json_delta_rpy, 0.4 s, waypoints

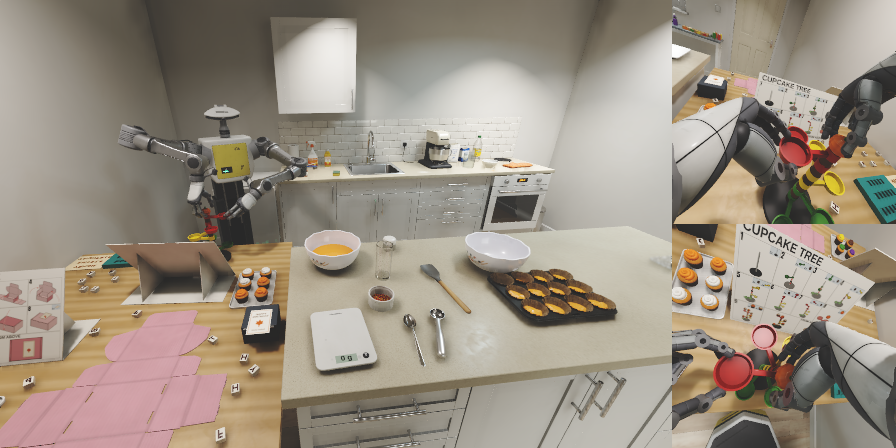R 611 -278 282, -25 37 -89, 49 -75 -45, 50, tips 13 18 134, 25 84 135, 6 84 135, -11 43 71. L 653 -195 254, -35 -74 -57, -91 42 0, 40, tips 14 -23 134, 27 -81 136, 6 -77 135, -11 -47 60. Base. Camera 2029 -486 779, -75 51 -41, 57 82 -1

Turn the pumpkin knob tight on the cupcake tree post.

{"right": {"position": {"x": 0.8, "y": 0.2, "z": 0.0}, "rotation": {"roll": 0.0, "pitch": 0.2, "yaw": 12.5}, "grip": 0.47, "thumb": {"thumb_x": -0.1, "thumb_y": -0.5, "thumb_z": -0.3}, "index": {"index_x": 0.2, "index_y": -0.7, "index_z": -0.2}, "middle": {"middle_x": 0.0, "middle_y": -1.2, "middle_z": 0.6}, "ring": {"ring_x": 0.0, "ring_y": 0.0, "ring_z": 0.1}}, "left": {"position": {"x": -2.1, "y": -1.8, "z": -1.7}, "rotation": {"roll": 0.2, "pitch": 0.3, "yaw": -0.3}, "grip": 0.24, "thumb": {"thumb_x": -0.2, "thumb_y": -7.0, "thumb_z": -0.9}, "index": {"index_x": -1.8, "index_y": 7.1, "index_z": -1.2}, "middle": {"middle_x": 0.5, "middle_y": 3.7, "middle_z": -1.0}, "ring": {"ring_x": -1.0, "ring_y": 1.0, "ring_z": 1.9}}, "base": {"forward": 0.0, "left": -0.1, "turn_left": 0.0}}
